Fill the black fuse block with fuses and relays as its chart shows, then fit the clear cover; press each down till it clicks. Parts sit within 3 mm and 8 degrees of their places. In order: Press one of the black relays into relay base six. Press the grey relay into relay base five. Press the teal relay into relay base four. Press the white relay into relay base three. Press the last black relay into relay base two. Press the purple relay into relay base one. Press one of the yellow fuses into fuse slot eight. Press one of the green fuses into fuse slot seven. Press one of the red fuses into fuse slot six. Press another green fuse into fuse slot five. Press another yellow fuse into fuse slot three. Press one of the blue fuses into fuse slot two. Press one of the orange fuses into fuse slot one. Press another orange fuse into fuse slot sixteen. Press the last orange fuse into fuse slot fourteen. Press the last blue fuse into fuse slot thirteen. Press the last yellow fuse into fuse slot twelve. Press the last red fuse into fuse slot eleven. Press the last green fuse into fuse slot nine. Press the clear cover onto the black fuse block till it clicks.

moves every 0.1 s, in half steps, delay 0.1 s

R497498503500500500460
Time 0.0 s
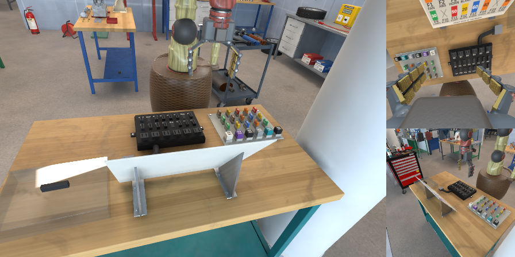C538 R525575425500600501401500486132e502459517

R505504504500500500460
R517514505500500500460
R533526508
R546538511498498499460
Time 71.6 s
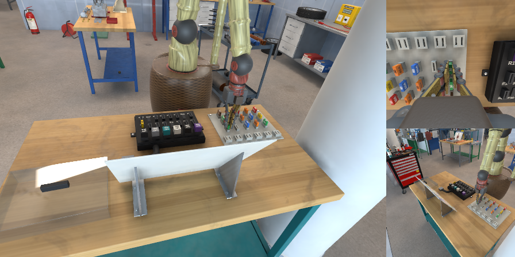C538 R555639448500600500404500473008e526478492

R496442502
R490428502
R467426495
R438436488
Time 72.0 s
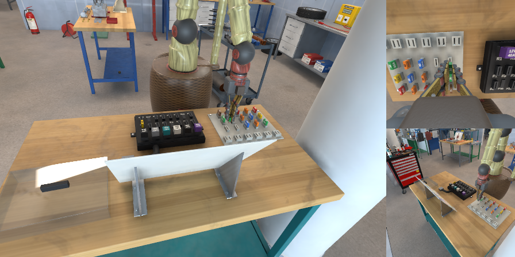C538 R552626447500600500404500473008e519471501

R411456483
R394478481
R390492480500500503500
R390498480
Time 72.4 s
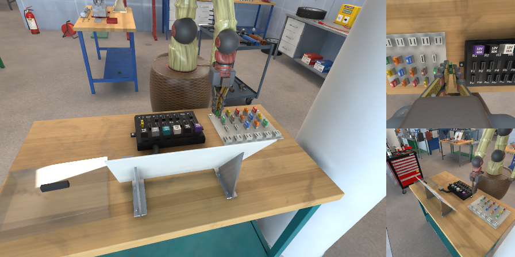C538 R532620443502600500404502473008e509468504

R390498480
R387498480
R387498480
R387498480
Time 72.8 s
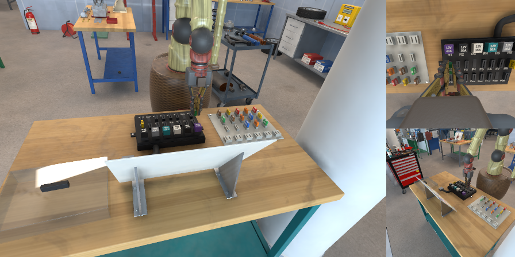C538 R509620438502600500404502473008e500467503

R387498480
R387498480499500504500
R390500480
R391502482
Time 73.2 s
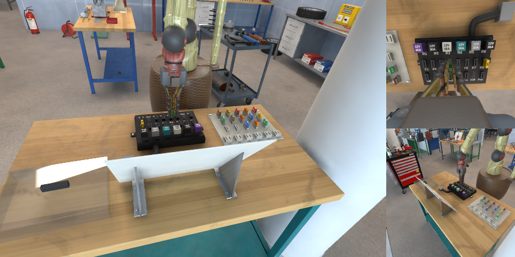C538 R486620434501600500404501473008e492468500

R404510482
R421520487
R451526492
R479528497
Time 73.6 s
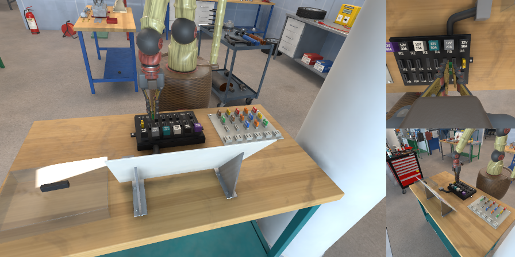C538 R470624430501600500404501473008e485471494

R494516500
hold
R500498503
hold
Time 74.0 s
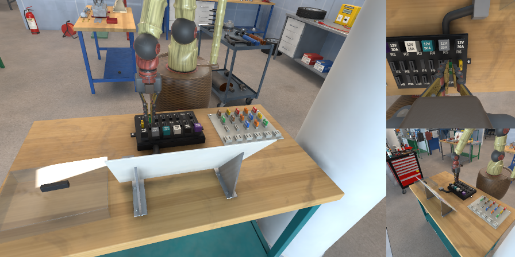C538 R469626430500600500404500473008e484473492

hold
hold
R502496501
hold
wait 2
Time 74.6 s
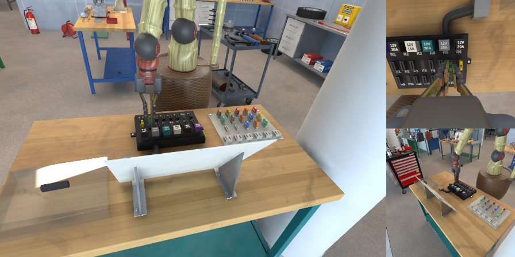C538 R469626430500600500404500473008e484473492

R500504503
R502508504
R502512504
R502512501
R500514500
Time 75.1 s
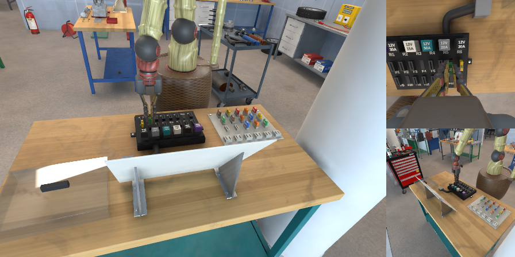C538 R470629430500600500404500473008e484474490

R499516502
R500522503
R500522503
R500520503
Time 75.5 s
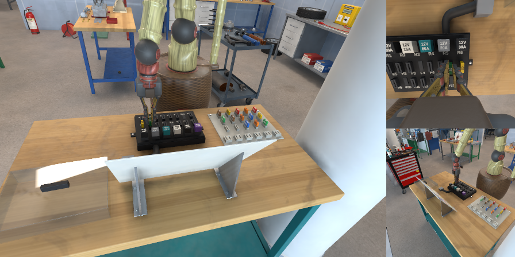C538 R469631430500600500404500473008e483476488

hold
hold
R500504503
R500498503500500500512
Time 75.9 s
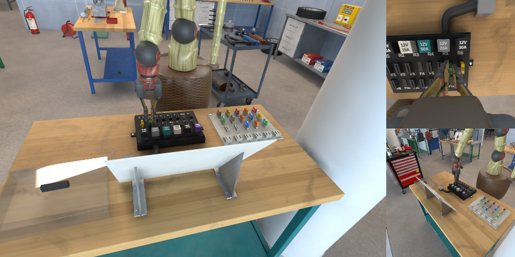C538 R469632430500600500404500473008e483476488

R500496503
hold
hold
hold
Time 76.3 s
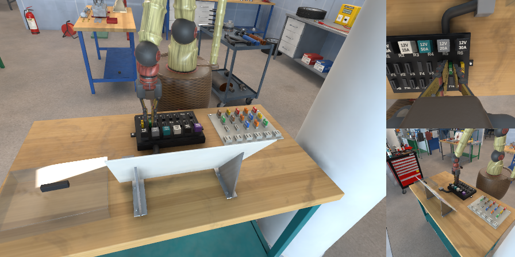C538 R469632430500600500404500473020e484475488

hold
R500494503
R500480503
R503466503
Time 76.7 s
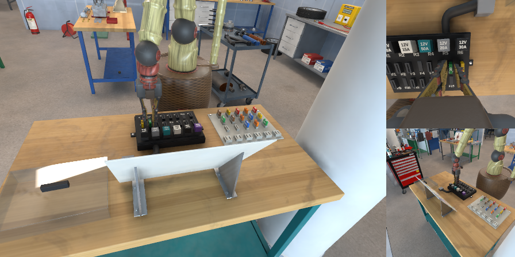C538 R469631430500600500404500473020e484475490

R516456509
R534458519
R563468531
R585484543
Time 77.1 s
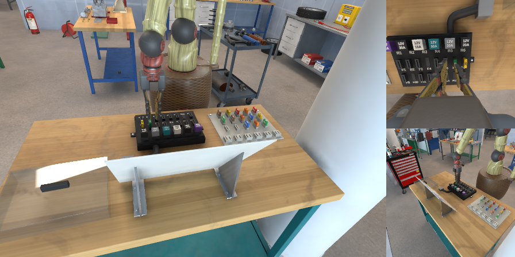C538 R476623434500600500404500473020e488470498

R597494548
R598500549
R598502549
R597502548
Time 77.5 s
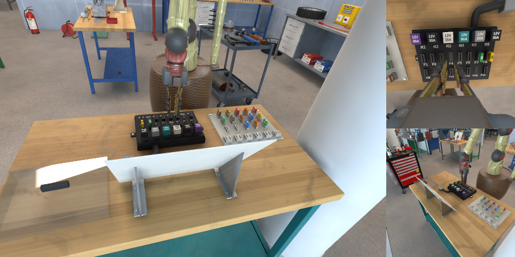C538 R497623444498600499404498473020e497467505

R597500550
R597502550
R598502549
R595502549
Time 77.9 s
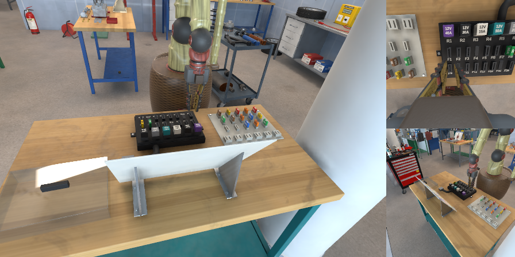C538 R518623454498600499404498473020e504466511

R597500548
R595500549
R597500550
R597500550502500494500
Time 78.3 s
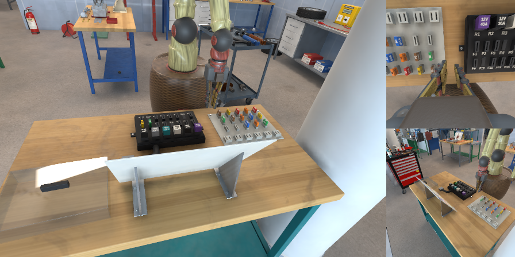C538 R538624464498600499404497473020e510466514

R598500549
R597502548
R597506548
R591512548
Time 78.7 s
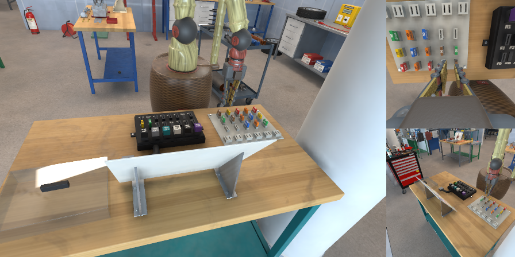C538 R559625474498600499404498473020e519467516

R576524540
R557534529
R531536516
R512532508
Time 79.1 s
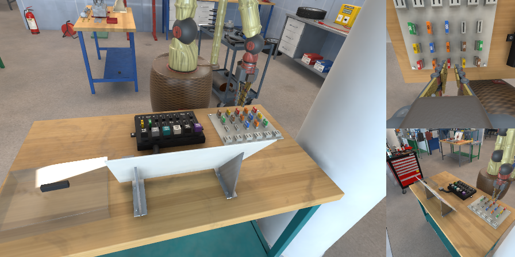C538 R572632481498600500404498473020e529472513

hold
R499504502
hold
hold
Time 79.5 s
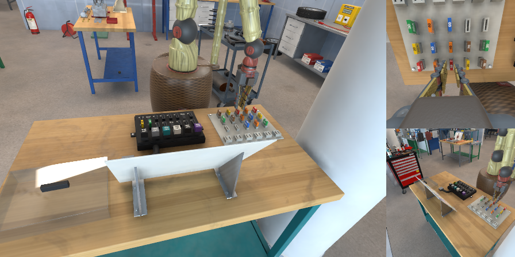C538 R572634481500600500404500473020e531473512

R497512500
R494526500
R494528500
R497518500
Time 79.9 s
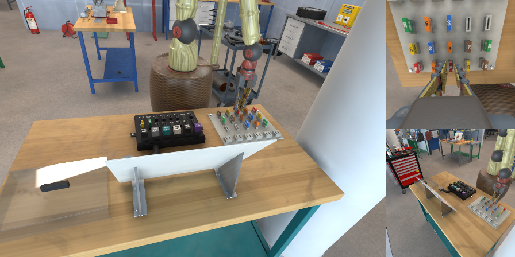C538 R572639481499600500404500473020e534475510

R497508503
hold
hold
R499496502500500500480
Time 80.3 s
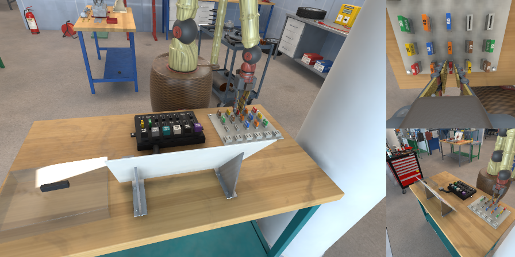C538 R571640481500600500404500473020e534476509

hold
hold
hold
hold
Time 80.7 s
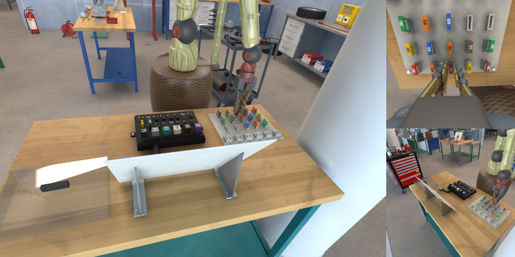C538 R572640481499600500404500473009e534476509

hold
hold
hold
R497494500
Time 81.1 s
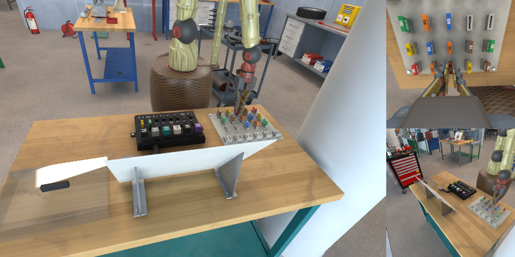C538 R572640481499600500404500473008e534476509

R497480500
R497460503
R496438502
R487424497
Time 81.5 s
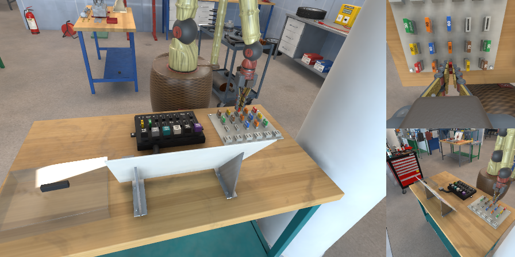C538 R571633481500600500404500473008e529472513

R462426483
R434438469
R412460458
R399480451
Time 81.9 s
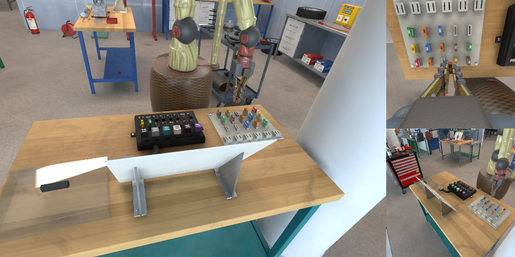C538 R560620475501600501404501473008e516466518

R393494449
R393498449
R393498449
R390498449
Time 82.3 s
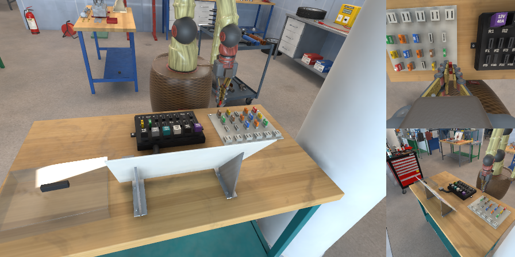C538 R538620463502600501404502473008e508465517

R390498449
R390500449
R392500450
R393498449
